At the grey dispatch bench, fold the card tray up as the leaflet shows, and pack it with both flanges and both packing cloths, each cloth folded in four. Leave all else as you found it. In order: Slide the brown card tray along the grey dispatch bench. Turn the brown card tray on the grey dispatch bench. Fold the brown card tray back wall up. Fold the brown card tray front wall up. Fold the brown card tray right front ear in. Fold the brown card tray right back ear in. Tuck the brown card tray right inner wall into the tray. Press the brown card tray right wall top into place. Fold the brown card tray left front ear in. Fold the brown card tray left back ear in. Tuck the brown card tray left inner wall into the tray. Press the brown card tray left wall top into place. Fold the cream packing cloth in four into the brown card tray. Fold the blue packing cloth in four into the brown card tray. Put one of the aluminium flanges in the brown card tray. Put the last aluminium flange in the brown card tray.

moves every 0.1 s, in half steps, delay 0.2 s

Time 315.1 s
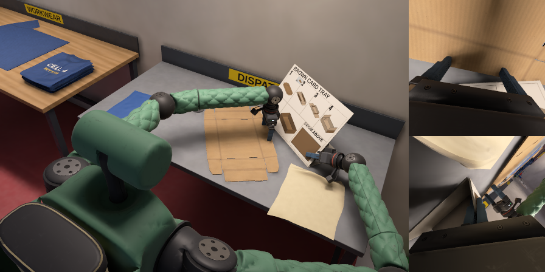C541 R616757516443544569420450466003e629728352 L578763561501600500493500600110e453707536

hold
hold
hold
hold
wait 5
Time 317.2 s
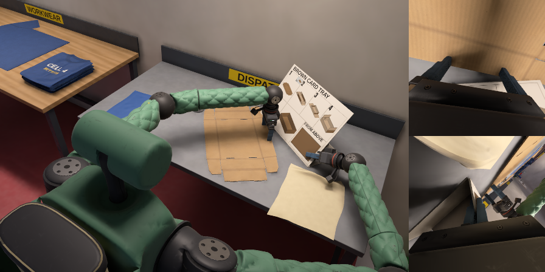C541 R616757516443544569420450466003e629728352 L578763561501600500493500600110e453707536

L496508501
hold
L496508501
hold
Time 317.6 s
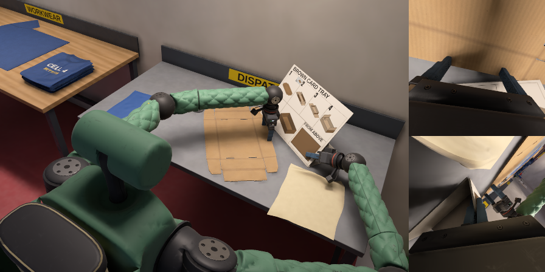C541 R616757516443544569420450466003e629728352 L578764561501600500493500600110e453707536

hold
hold
hold
L496504498
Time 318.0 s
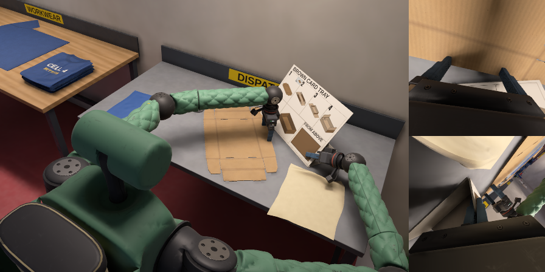C541 R616757516443544569420450466003e629728352 L578764561501600500493500600110e453708536

hold
hold
hold
hold
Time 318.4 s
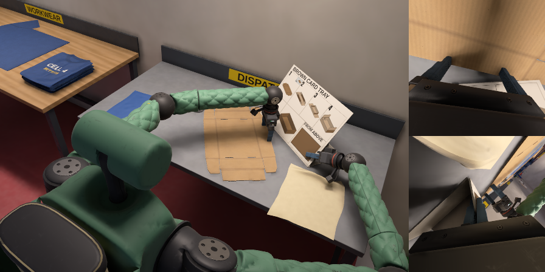C541 R616757516443544569420450466003e629728352 L578764561501600500493500600110e453708536

hold
hold
hold
hold
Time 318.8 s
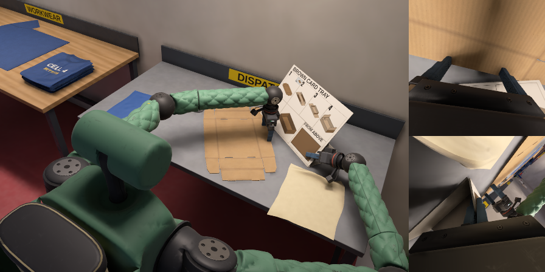C541 R616757516443544569420450466003e629728352 L578764561501600500493500600110e453708536

hold
hold
hold
hold
hold
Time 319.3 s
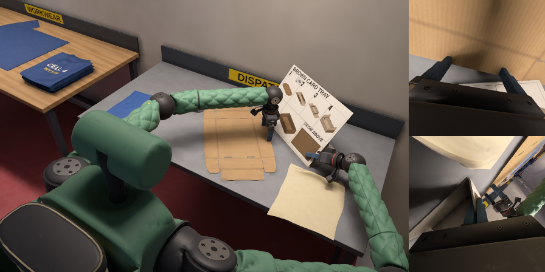C541 R616757516443544569420450466003e629728352 L578764561501600500493500600110e453708536

hold
hold
hold
hold
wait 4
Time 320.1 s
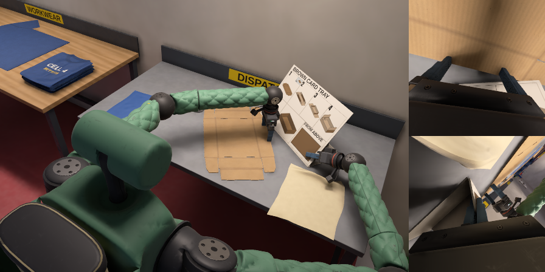C541 R616757516443544569420450466003e629728352 L578764561501600500493500600110e453708536

hold
hold
hold
hold
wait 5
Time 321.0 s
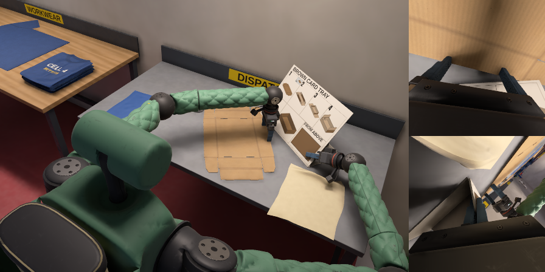C541 R616757516443544569420450466003e629728352 L578764561501600500493500600110e453708536

hold
hold
hold
hold
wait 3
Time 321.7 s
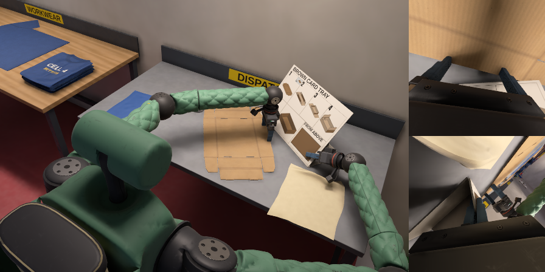C541 R616757516443544569420450466003e629727352 L578764561501600500493500600110e453708536

hold
hold
hold
hold
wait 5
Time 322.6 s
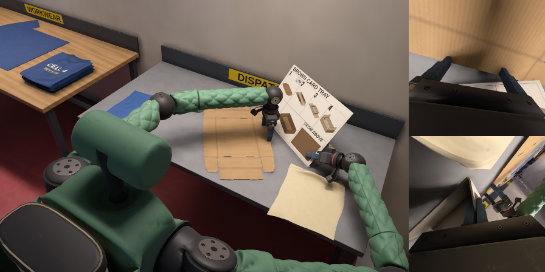C541 R616757516443545569420450467003e629727352 L578764561501600500493500600110e453708536

hold
hold
hold
hold
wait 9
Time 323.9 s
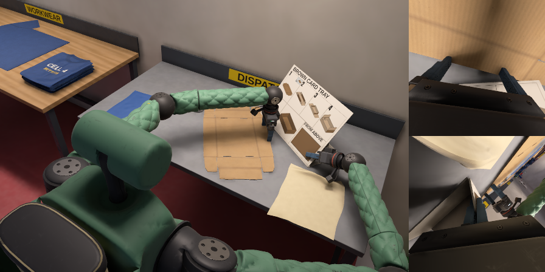C541 R616757516443545569420450467003e629727352 L578764561501600500493500600110e453708536

hold
hold
hold
hold
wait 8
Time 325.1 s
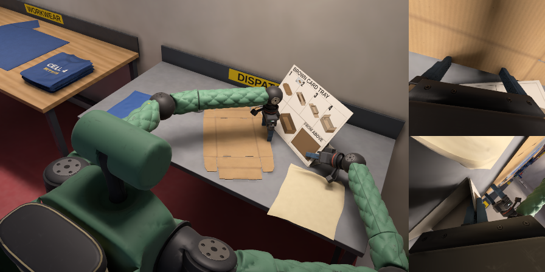C541 R616757516443544569420450467003e629728352 L578764561500600500493500600110e453708536

hold
hold
hold
hold
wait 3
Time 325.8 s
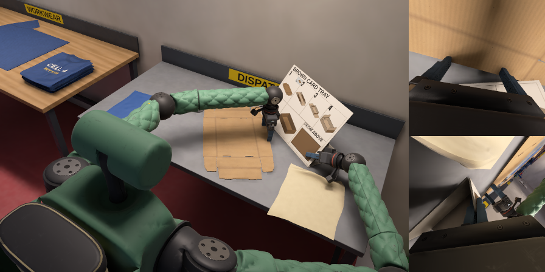C541 R616757516443544569420450467003e629727352 L578764561500600500493500600110e453708536

hold
hold
hold
hold
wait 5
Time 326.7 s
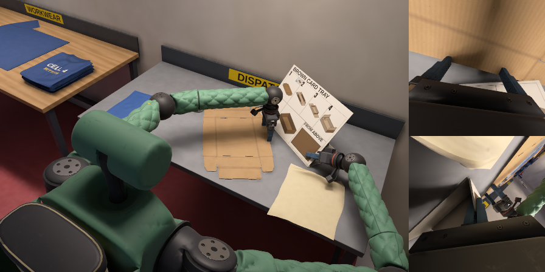C541 R616757516443544569420450467003e629728352 L578764561500600500493500600110e453708536

hold
hold
hold
hold
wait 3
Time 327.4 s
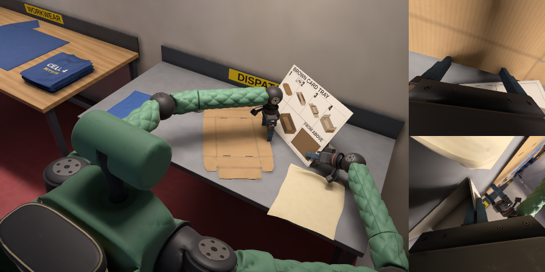C541 R616757516443544569420450467003e629728352 L578764561500600500493500600110e453708536

hold
hold
hold
hold
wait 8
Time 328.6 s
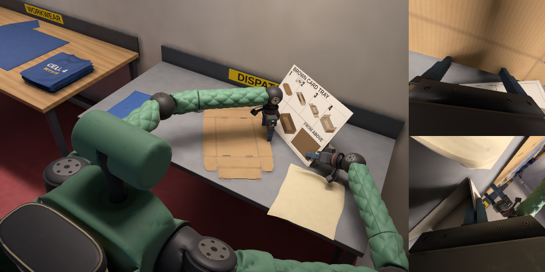C541 R616757516443544569420450467003e629727352 L578764561501600500493500600110e453708536

hold
hold
hold
hold
hold
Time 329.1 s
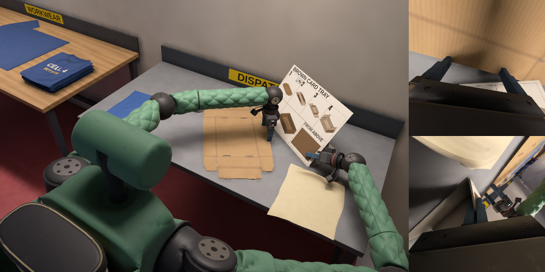C541 R616757516443545569420450467003e629727352 L578764561501600500493500600110e453708536

hold
hold
hold
hold
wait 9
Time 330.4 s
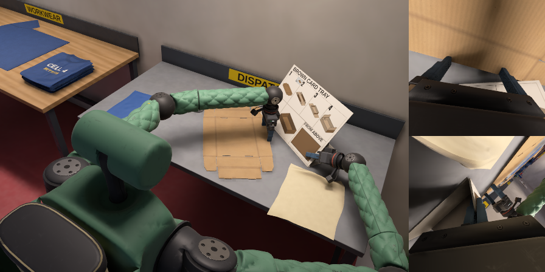C541 R616757516443544569420450467003e629728352 L578764561501600500493500600110e453708536

hold
hold
hold
hold
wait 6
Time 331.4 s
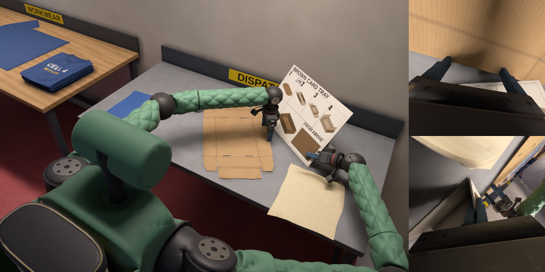C541 R616757516443544569420450466003e629727352 L578764561501600500493500600110e453708536

hold
hold
hold
hold
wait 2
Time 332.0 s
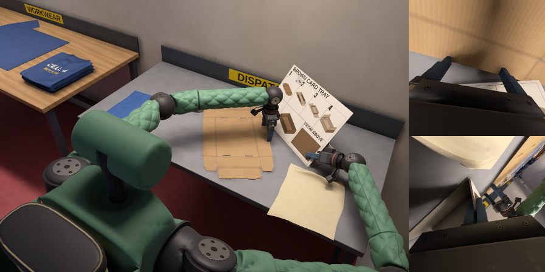C541 R616757516443545569420450467003e629727352 L578764561500600500493500600110e453708535

hold
hold
hold
hold
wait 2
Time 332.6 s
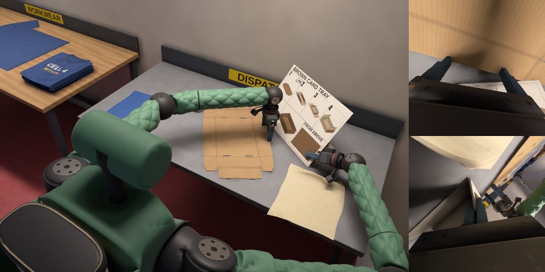C541 R616757516443544569420450467003e629728352 L578764561501600500493500600110e453708536

hold
hold
hold
hold
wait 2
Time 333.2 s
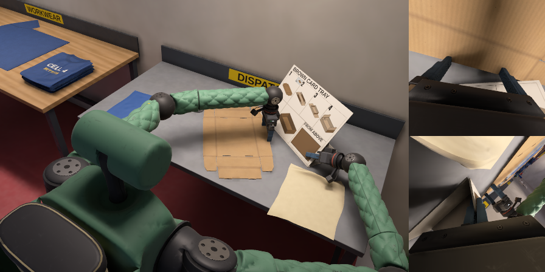C541 R616757516443544569420450466003e629728352 L578764561500600500493500600110e453708535

hold
hold
hold
hold
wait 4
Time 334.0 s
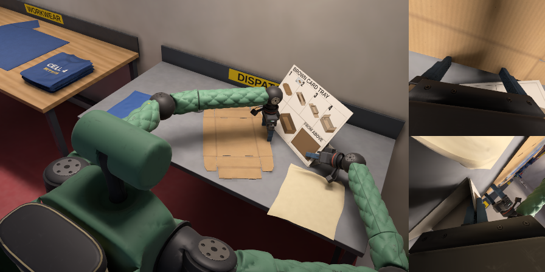C541 R616757516443544569420450467003e629727352 L578764561501600500493500600110e453708536

hold
hold
hold
hold
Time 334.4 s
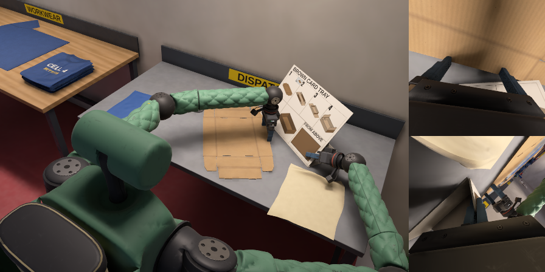C541 R616757516443544569420450467003e629727352 L578764561501600500493500600110e453708536

hold
hold
hold
hold
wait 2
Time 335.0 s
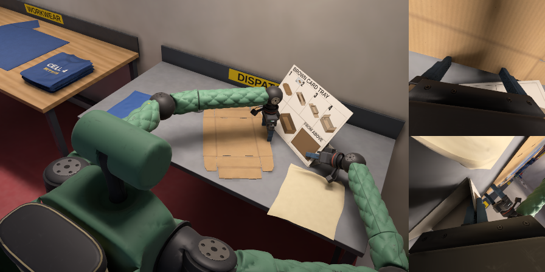C541 R616757516443545569420450467003e629727352 L578764561501600500493500600110e453708536

hold
hold
hold
hold
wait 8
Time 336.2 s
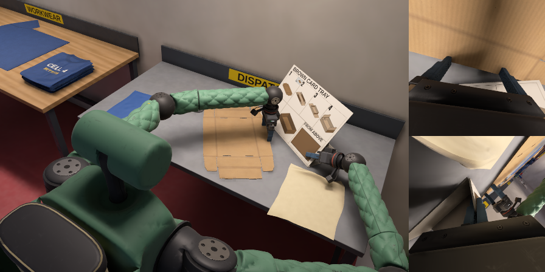C541 R616757516443545569420450467003e629727352 L578764561501600500493500600110e453708536

hold
hold
hold
hold
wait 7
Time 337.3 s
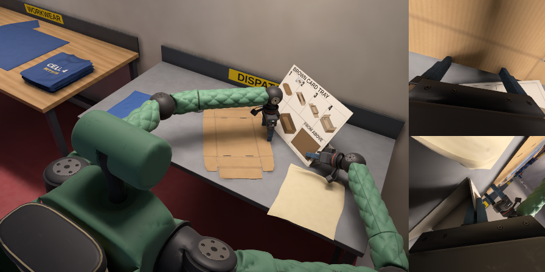C541 R616757516443544569420450466003e629727352 L578764561501600500493500600110e453708536

hold
hold
hold
hold
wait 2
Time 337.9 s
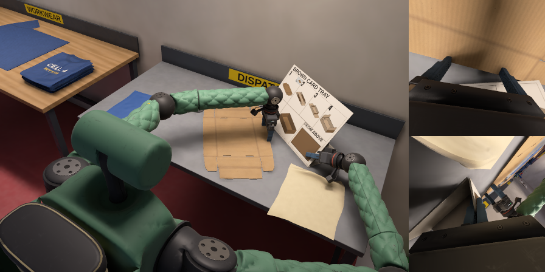C541 R616757516443544569420450467003e629727352 L578764561500600500493500600110e453708536

hold
hold
hold
hold
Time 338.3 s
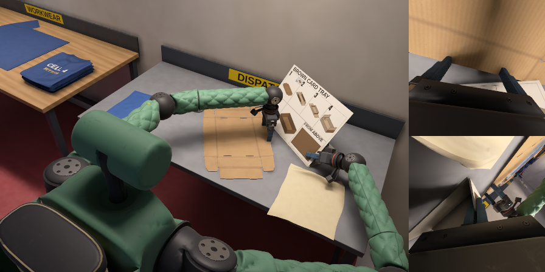C541 R616757516443544569420450467003e629727352 L578764561500600500493500600110e453708536

hold
hold
hold
hold
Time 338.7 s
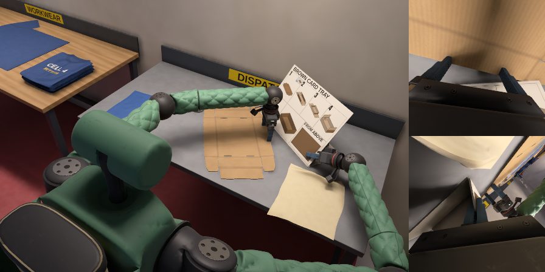C541 R616757516444545569420450467003e629727352 L578764561500600500493500600110e453708536

hold
hold
hold
hold
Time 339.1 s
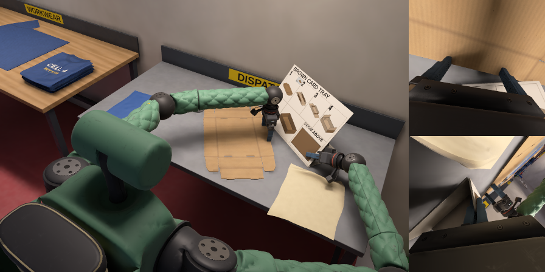C541 R616757516444544570420450467003e629728352 L578764561500600500493500600110e453708536

hold
hold
hold
hold
